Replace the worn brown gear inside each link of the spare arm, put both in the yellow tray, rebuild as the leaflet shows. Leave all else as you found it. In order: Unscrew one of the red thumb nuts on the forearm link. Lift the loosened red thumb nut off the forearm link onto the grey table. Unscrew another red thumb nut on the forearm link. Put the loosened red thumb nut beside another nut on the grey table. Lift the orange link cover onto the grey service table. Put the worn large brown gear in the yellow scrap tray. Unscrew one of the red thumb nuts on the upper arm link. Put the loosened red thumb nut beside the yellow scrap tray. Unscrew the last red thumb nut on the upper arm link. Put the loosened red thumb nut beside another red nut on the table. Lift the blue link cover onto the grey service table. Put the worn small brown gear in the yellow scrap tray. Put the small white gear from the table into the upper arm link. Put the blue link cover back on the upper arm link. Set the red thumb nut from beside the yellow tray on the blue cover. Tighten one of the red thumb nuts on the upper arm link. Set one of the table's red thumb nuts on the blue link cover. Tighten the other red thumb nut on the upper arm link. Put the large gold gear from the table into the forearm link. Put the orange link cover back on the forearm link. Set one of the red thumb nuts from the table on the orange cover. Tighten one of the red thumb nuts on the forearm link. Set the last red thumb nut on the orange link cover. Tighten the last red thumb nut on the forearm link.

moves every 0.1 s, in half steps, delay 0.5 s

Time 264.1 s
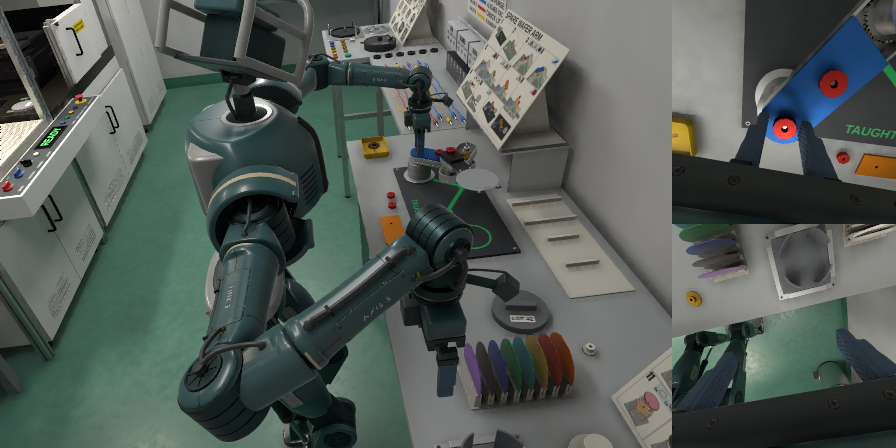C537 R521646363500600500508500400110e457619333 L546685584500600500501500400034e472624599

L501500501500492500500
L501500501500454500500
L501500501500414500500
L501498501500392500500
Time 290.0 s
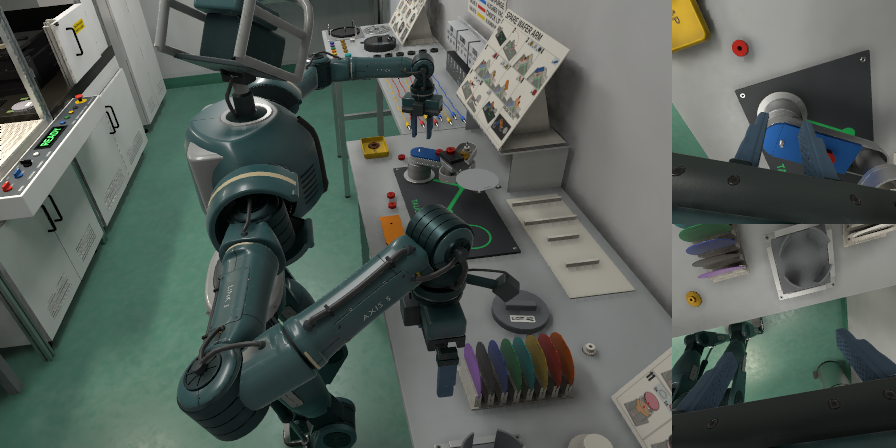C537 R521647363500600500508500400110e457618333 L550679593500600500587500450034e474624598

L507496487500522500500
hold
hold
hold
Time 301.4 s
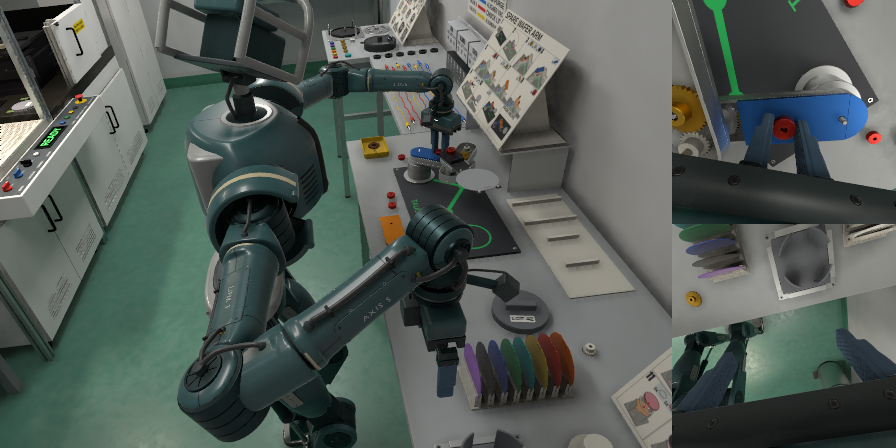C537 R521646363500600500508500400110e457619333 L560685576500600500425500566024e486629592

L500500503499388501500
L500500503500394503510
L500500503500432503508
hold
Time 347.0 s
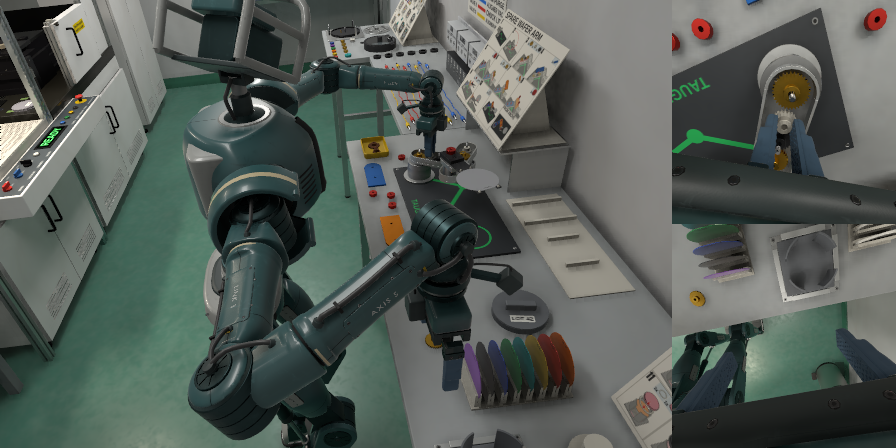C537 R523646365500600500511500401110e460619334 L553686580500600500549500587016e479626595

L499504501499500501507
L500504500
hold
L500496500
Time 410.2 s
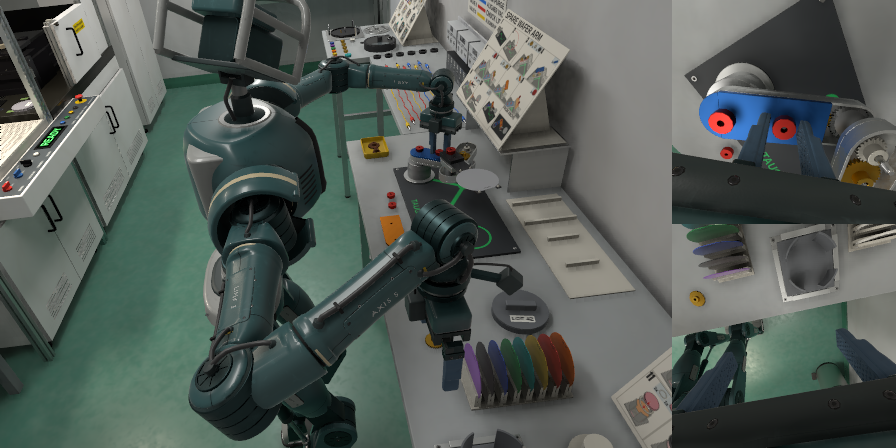C537 R523646365500600500511500401110e460619334 L560685576500600500587500450031e486625591

L500500500500396500500
L500500500500434500500
L500500500500474500500
hold
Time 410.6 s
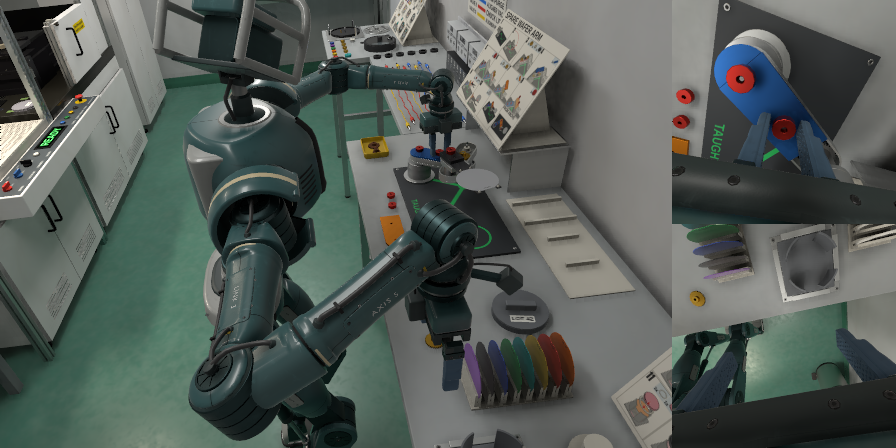C537 R523646365500600500511500401110e460619334 L560685576500600500596500529031e486626591

L500500500500500500479
hold
hold
L500500500
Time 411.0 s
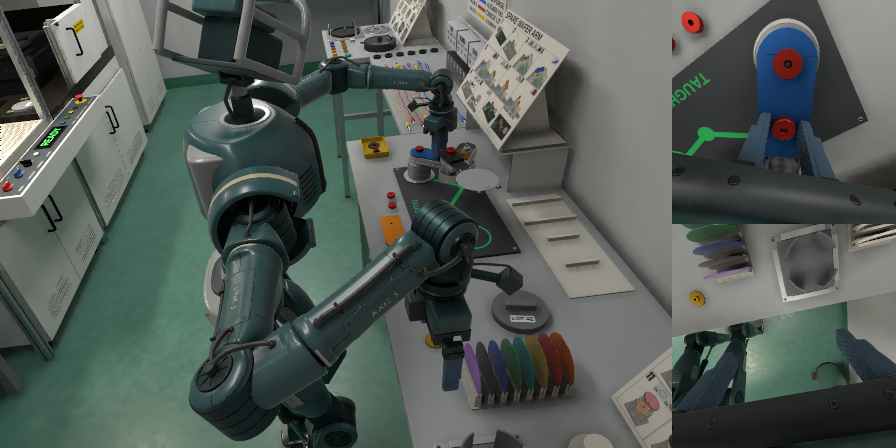C537 R523646365500600500511500401110e460619334 L560685576500600500564500577031e486625591

L500500500500508500500
L500500500500546500500
L500500500500588500500
L500500500500608500500
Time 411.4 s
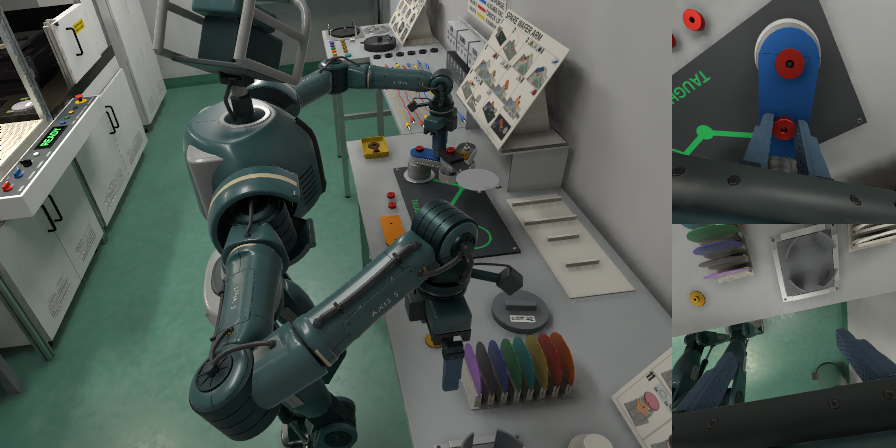C537 R523646365500600500511500401110e460619334 L560685576500600500562500578024e486625591

L500500500501610499500
L500500500501612499500
L500500500501612499500
L500500500499610499500e503492500
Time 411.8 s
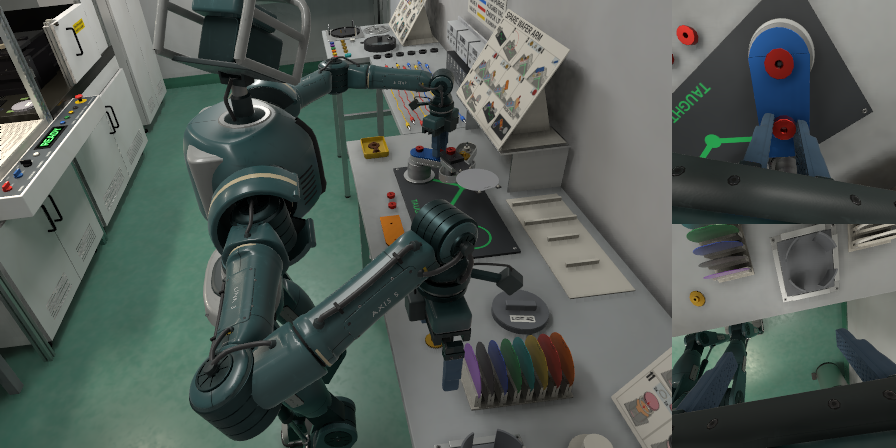C537 R523646365500600500511500401110e460619334 L560685576500600500572500569024e486625591

L500500500499612499500
L500500500500612497500
L500500500500612497500
L500500500500612497500
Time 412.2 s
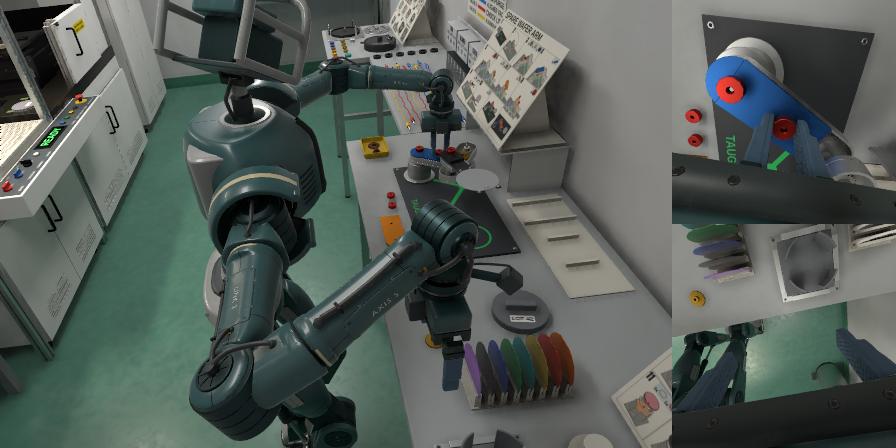C537 R523646365500600500511500401110e460619334 L560685576500600500599500486024e486626591

L500500500499606499500
L500500500500568500500
hold
hold
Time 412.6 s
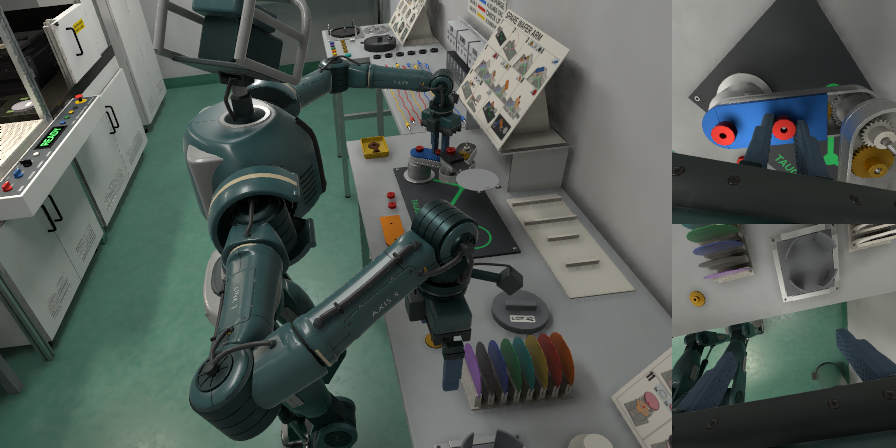C537 R523646365500600500511500401110e460619334 L560685576500600500558500419024e486625591

hold
L500500500500502500510
L500500500500502500509
hold
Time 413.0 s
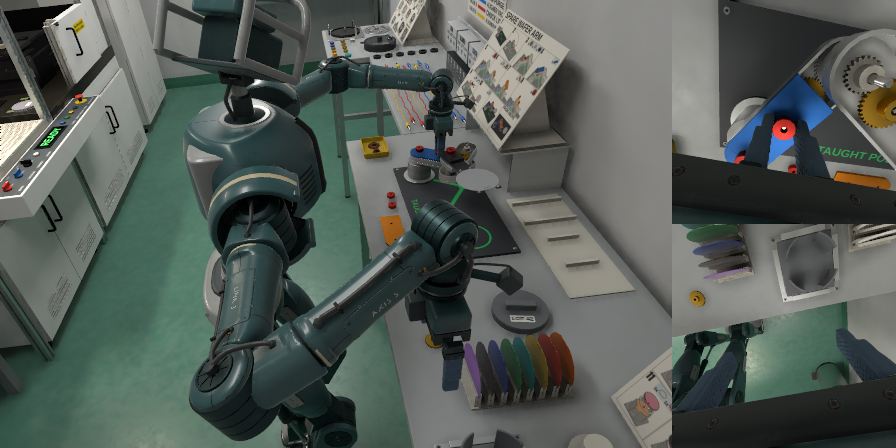C537 R523646365500600500511500401110e460619334 L560685576500600500503500400023e486625591

hold
L500490500
L500474500
L491456486500504500500
L479442459500508500500
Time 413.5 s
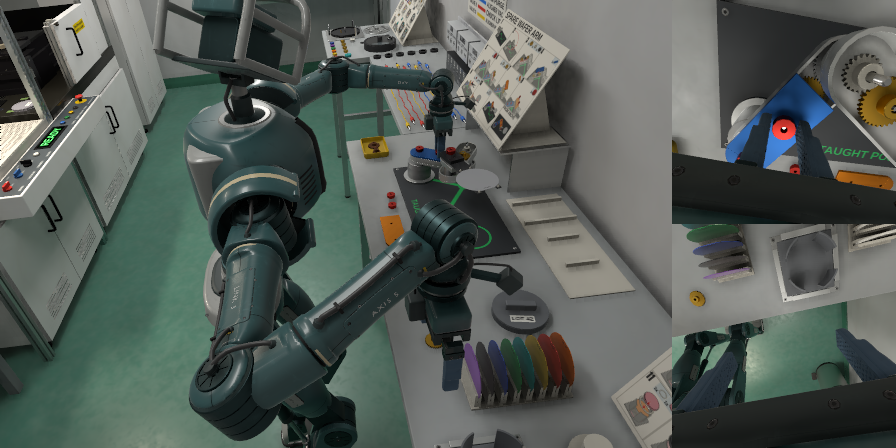C537 R523646365500600500511500401110e460619334 L560685576500600500502500400032e486625591

L463448430500510500500
L451470410500514500500
L443490399500514500500e493492504
L443500396499512501500e500496500
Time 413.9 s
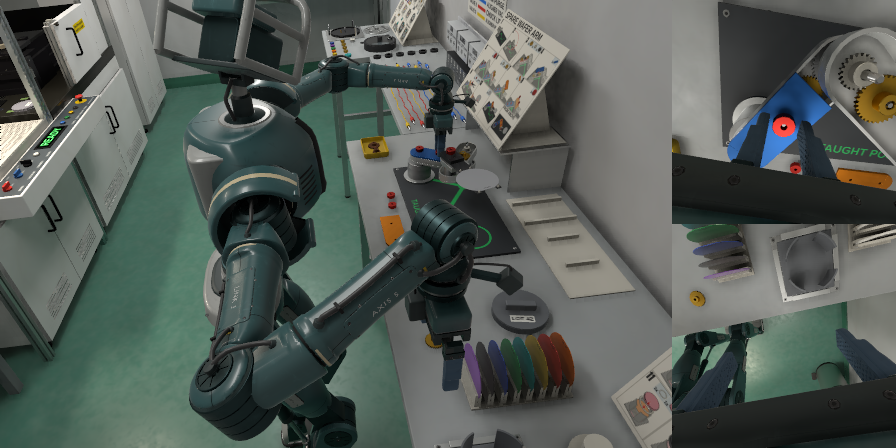C537 R523646365500600500511500401110e460619334 L560682576500600500501500400032e486624591

L456502420499510501500e506496497
Re500502500 L477504458e506488497
L494502489e503480497
L496502493499500501497e503484497
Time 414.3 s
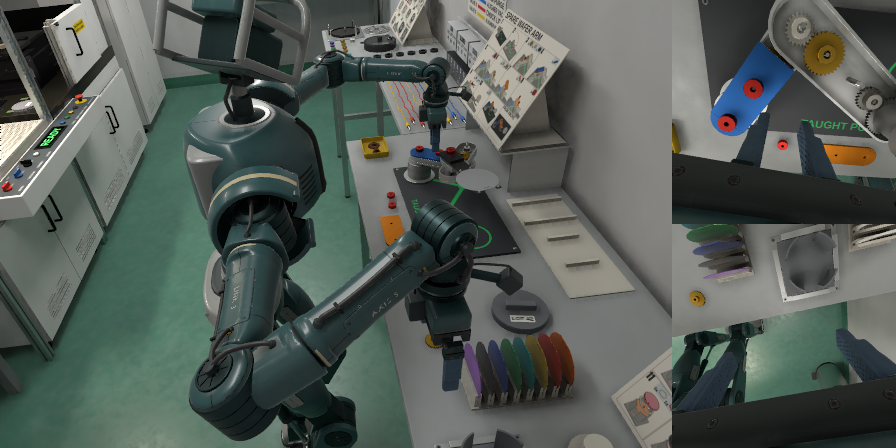C537 R523646365500600500511500401110e460619334 L553673563501600500494500400032e483621593

L476502456499504501500
L456502417500510500500
L444502397500512500500
L443504396500512500500
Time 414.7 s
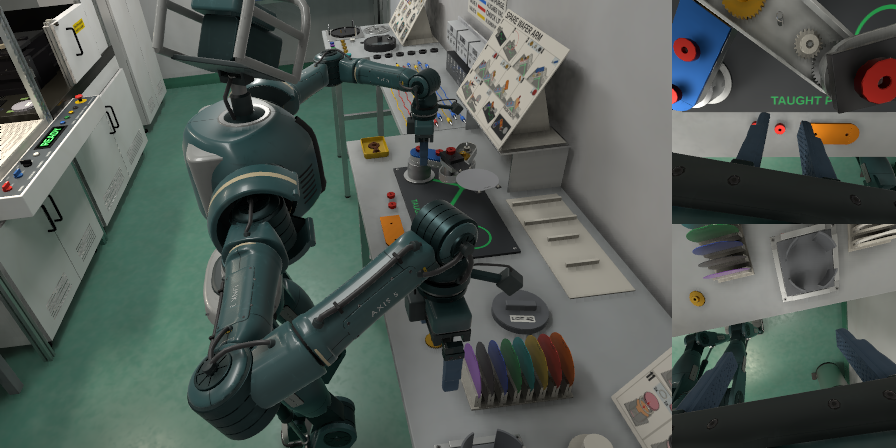C537 R523647365500600500511500401110e460619334 L544673547501600501487501401032e484619593

L441504394499512501500
L444504394499512501500
L450504391499512501500
L457506390500512500500e572496427
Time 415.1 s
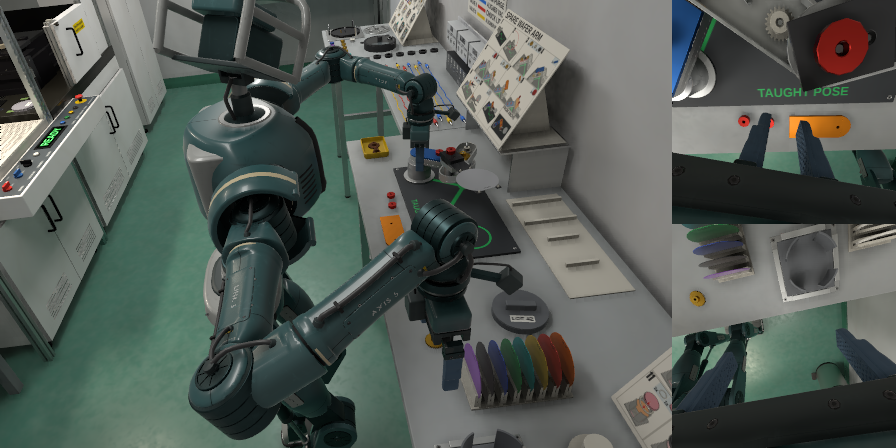C537 R523646365500600500511500401110e460619334 L539673538500600500483500401029e486617592

L467506386499514501500
L479508384499514501500
L494510381499512501500
L506512383500512500500
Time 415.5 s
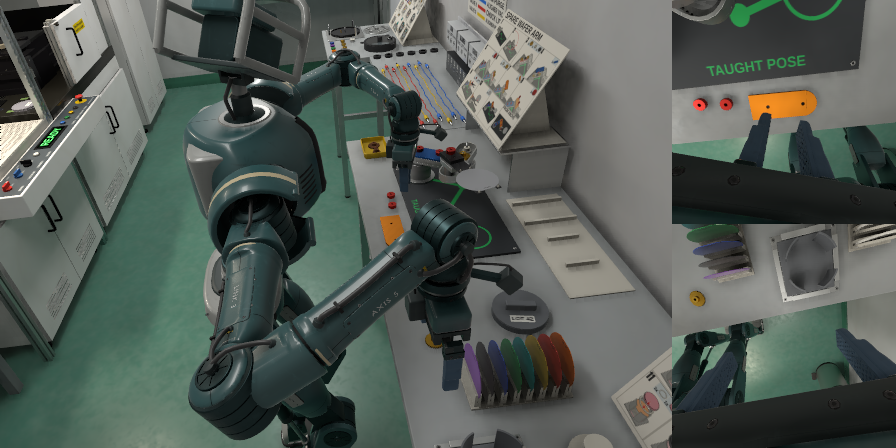C537 R523646365500600500511500401110e460619334 L527674516500600500475500403029e496618584

L515512383499512499500
L522512384497512500500
L526512385497512500500
L526512385499512499500
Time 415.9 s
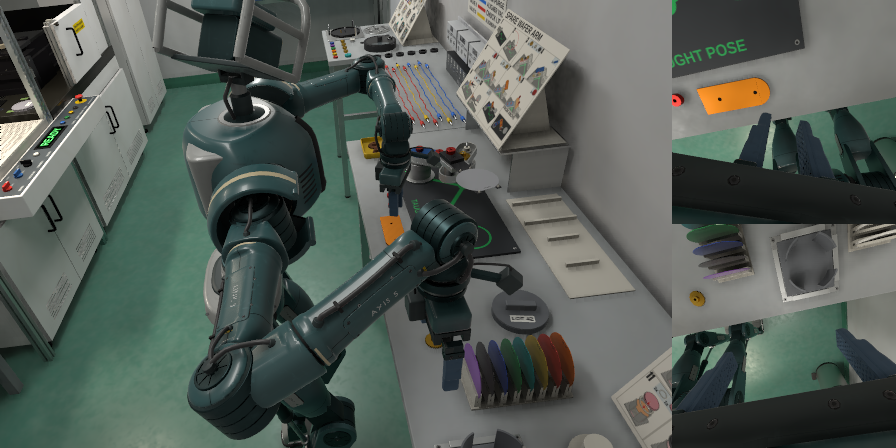C537 R523646365500600500511500401110e460619334 L520675495500600500467500406029e511618566

L527514384499512499500
L529514385499512499500
L527514387499512499500
L525512395499510499500
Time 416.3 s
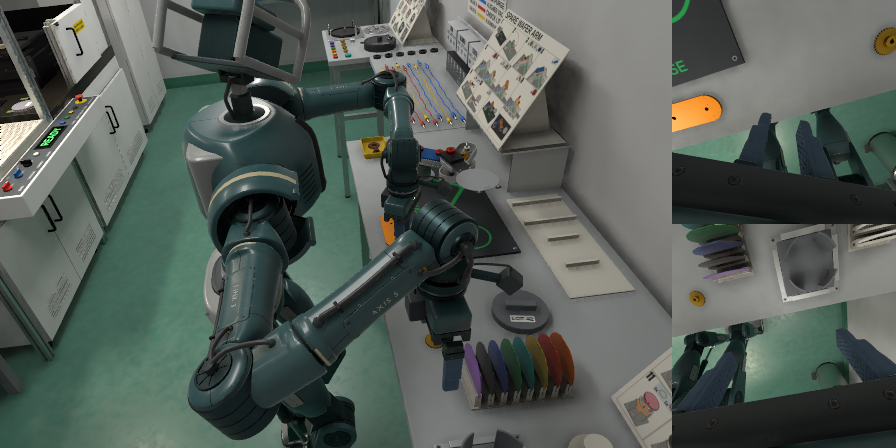C537 R523646365500600500511500401110e460619334 L522678467500600501457500409029e521620542

L521508419499508499500
L515506450497506500500e481538448
L511504480e490542482
Le497522497
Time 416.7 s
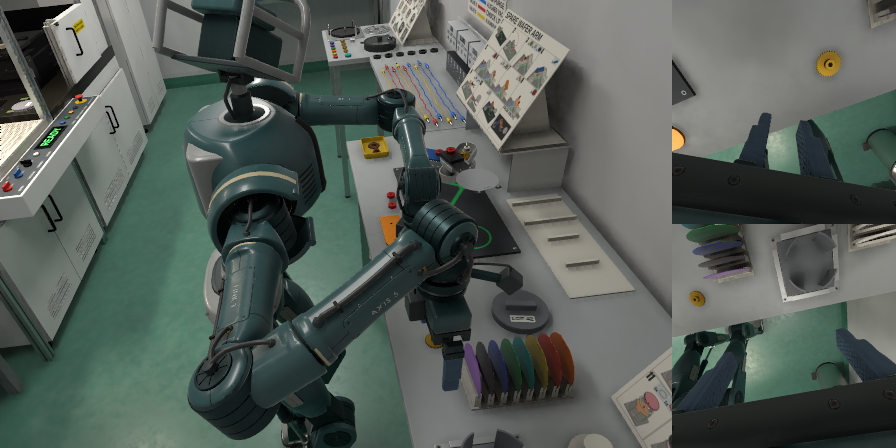C537 R523646365500600500511500401110e460619334 L528681442500600501450500414029e523622517

hold
hold
hold
hold
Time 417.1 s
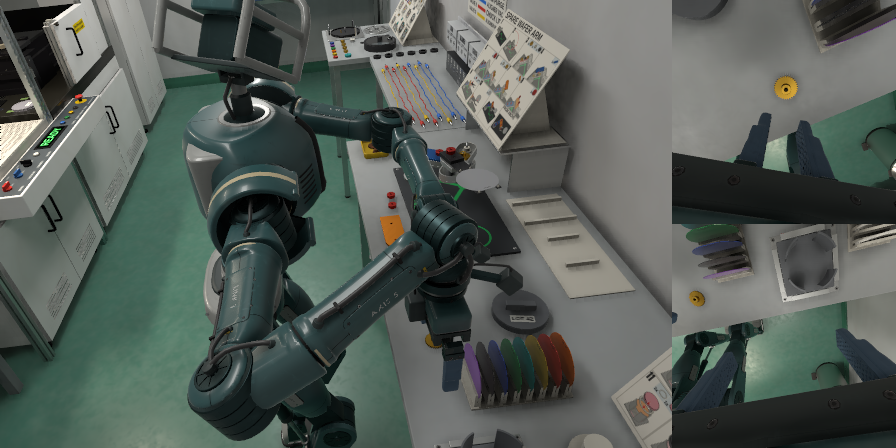C537 R523647365500600500511500401110e460619334 L531683424500600500444500417029e518626498

hold
hold
hold
hold
hold
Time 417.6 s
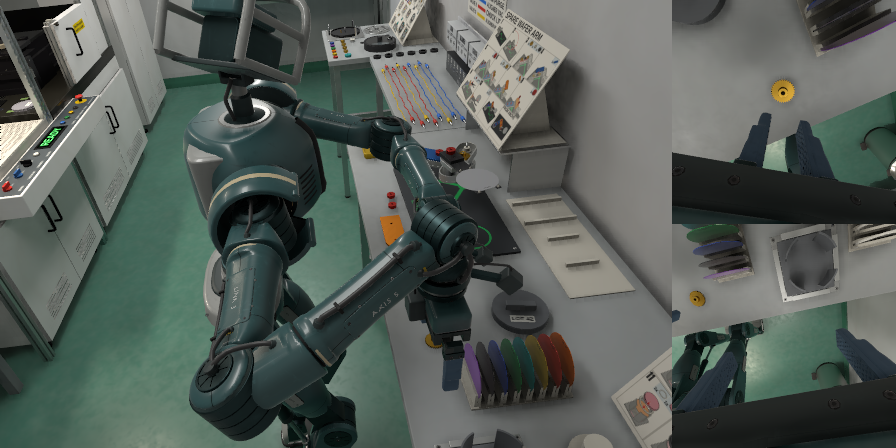C537 R523646365500600500511500401110e460619334 L532683424500600499444499417029e518629498

B500500495
B500500481
B500500464
B500500454
B500500457
B500500471
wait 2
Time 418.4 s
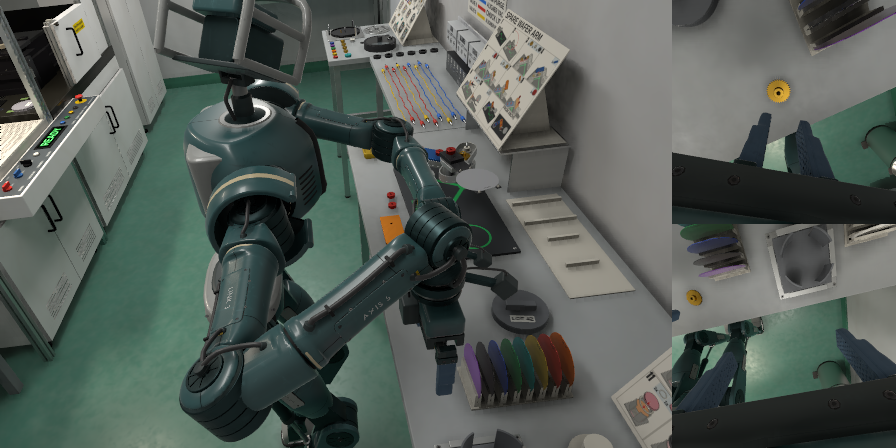C537 R519646362500600500507500400110e457619334 L531683421500600499441499419029e518629497

hold
hold
hold
L510508515500500500497
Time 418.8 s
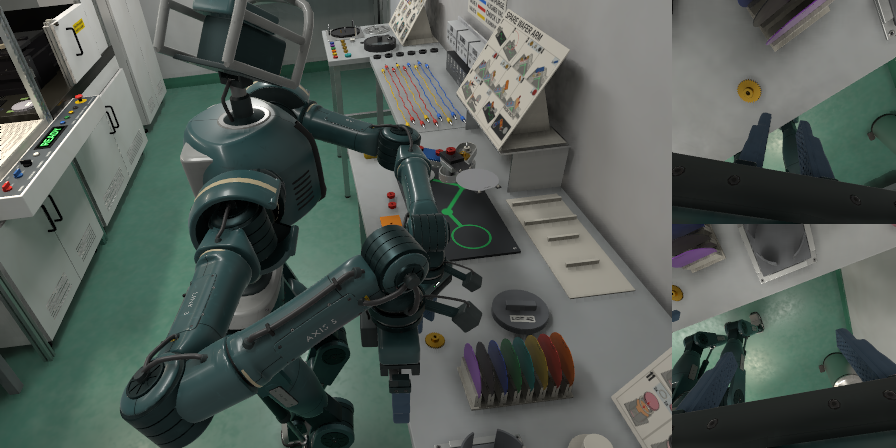C537 R507647354500600500497500400110e441619332 L525683411500600500433500426029e521629487

L524520532
L539536552
L543550559
L531570542
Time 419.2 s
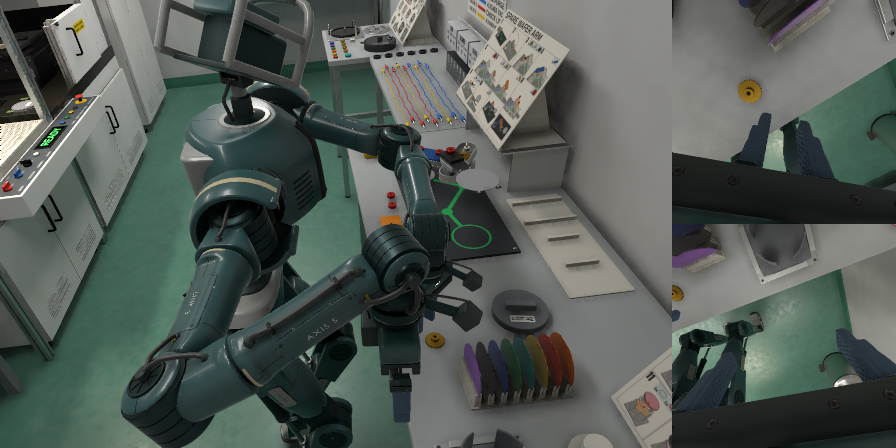C537 R508646354500600500497500400110e441619332 L525683411500600500433500426029e521629487

L513584518
L500580503501500499500
L499564499
L500538500
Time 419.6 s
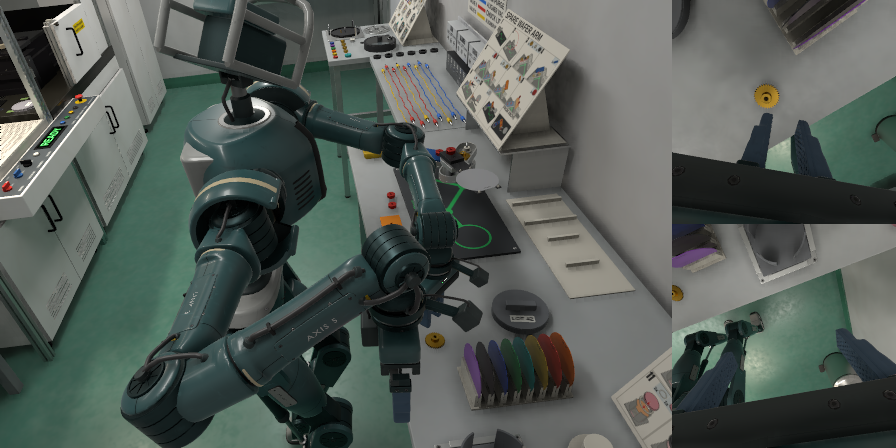C537 R508646354500600500497500400110e441619332 L531689419500600500433499426026e524631493

L501516501500500500481
hold
hold
hold
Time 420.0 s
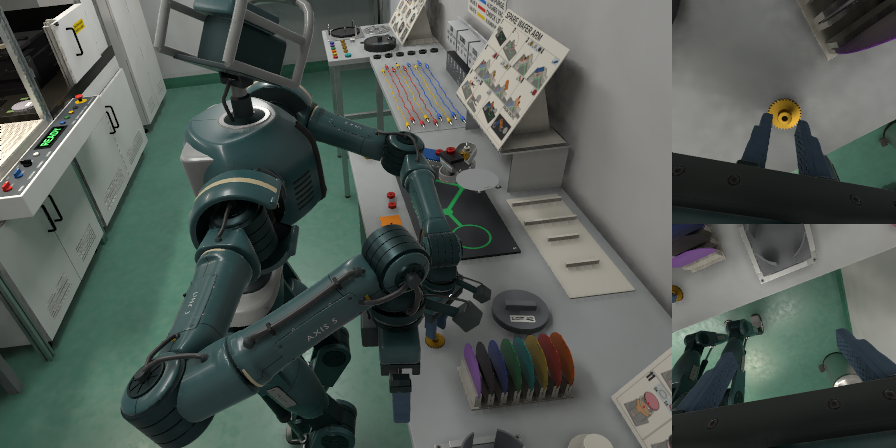C537 R508646354500600500497500400110e441619332 L534705423500600500433500426026e524639498

L500496500
L500482500
L501462504500496500500
L509440531500486500500
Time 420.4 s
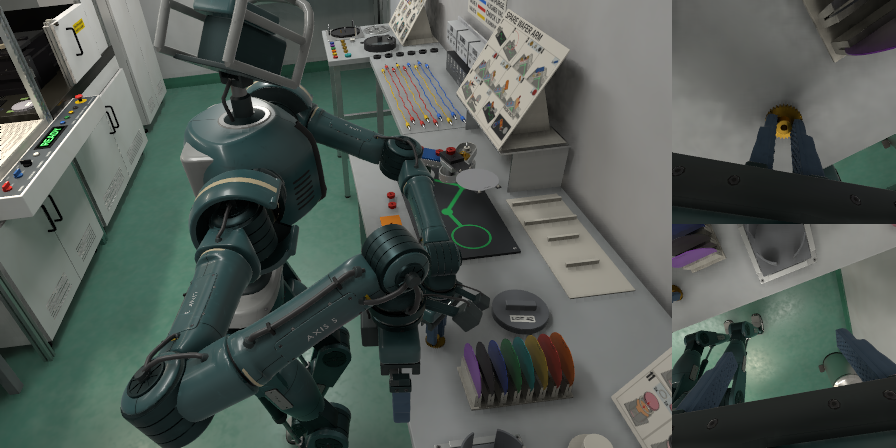C537 R508646354500600500497500400110e441619332 L534708423500600500433500426017e523641497

L517426559500474500500
L523424582501464501500
L525428592501458501500e522474592
L528430595501460501500
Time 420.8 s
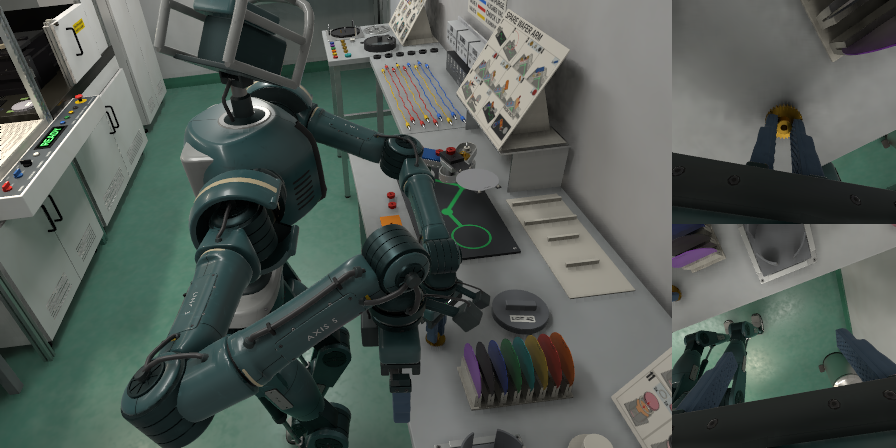C537 R508646354500600500497500400110e441619332 L534706423500600500433500426016e523640497

L528432597501462501500
L528434597501462501500
L528434597501462501500
L528434597501462501500
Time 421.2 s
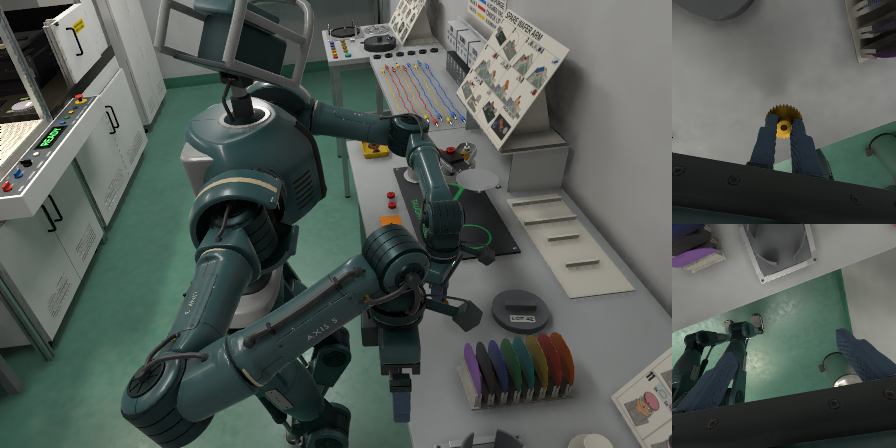C537 R508646354500600500497500400110e441619332 L538691436500600500450500414016e529633509

L528434597500462500500
L528438597500462500500
L529440602501462501500
L529450604501462501500
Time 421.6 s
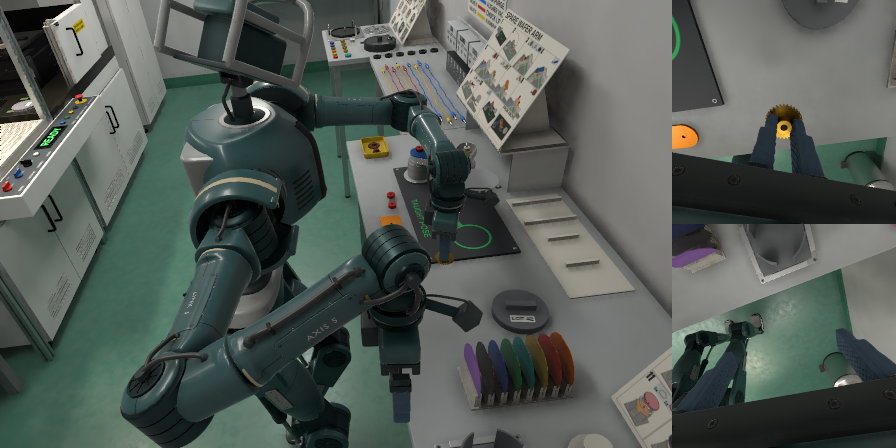C537 R508646354500600500497500400110e441619332 L543677457500600500476500403016e531627529

L529458607501462501500
L530466612501462501500
L532472613501462499500
L530482612501462499500
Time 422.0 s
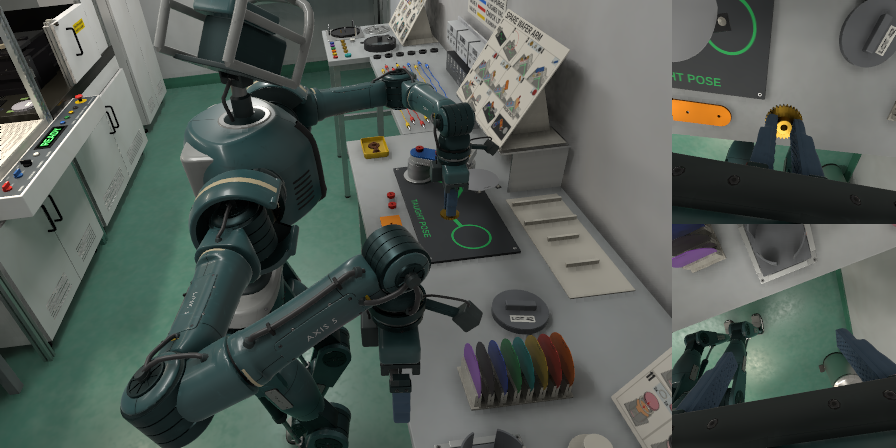C537 R508646354500600500497500400110e441619332 L548664475500600499501499400016e528621547

L532486613500462500500
L533488614501464501500
L533488617501464501500
L532494616501460499500
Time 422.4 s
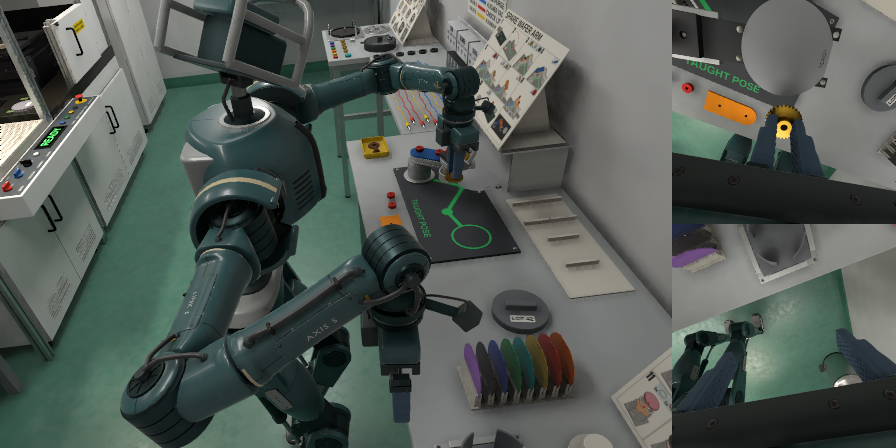C537 R508646354500600500497500400110e441619332 L554655498500600500529500404016e520617563

L530502612501458499500
L529522604503456500500
L526542590501456501500
L517550556500466500500
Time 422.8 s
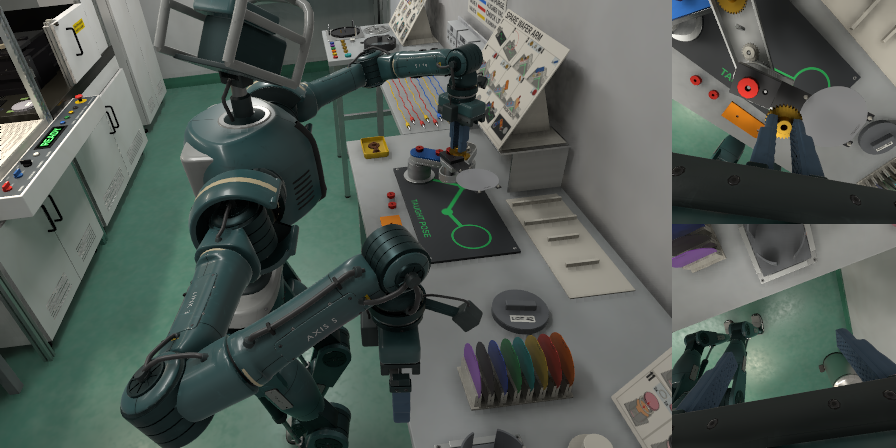C537 R508646354500600500497500400110e441619332 L562651525499600500557500418016e511617576

L506544525501478499500
L501524504501490499500
hold
hold
